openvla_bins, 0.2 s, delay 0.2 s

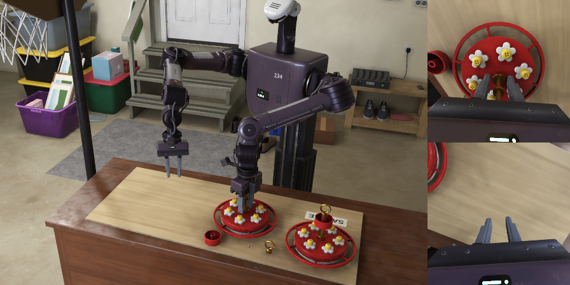R -144 112 1619, 2 96 27, -99 6 -13, 28. L 106 215 1503, -1 89 46, 67 -34 66, 34. Base. Camera 954, 1 -89 -46

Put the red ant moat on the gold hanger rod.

128 127 128 128 128 128 64 128 98 113 128 127 128 79 128 128 128
